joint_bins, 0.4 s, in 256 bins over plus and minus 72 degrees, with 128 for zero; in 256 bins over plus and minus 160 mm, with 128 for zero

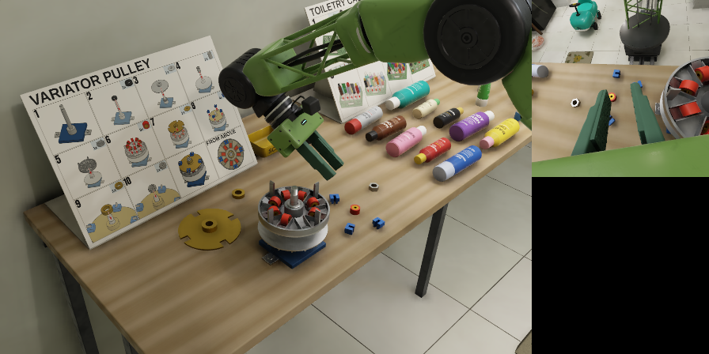R joints 4 59 63 -11 108 -12, 902 -108 907, -77 -12 -63, -16 99 0, 29. Torso joints 567. Base. Camera 485 640 1495, 50 -64 -58, -79 -62 0

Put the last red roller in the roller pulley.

132 135 130 128 127 131 70 128 128 128 128
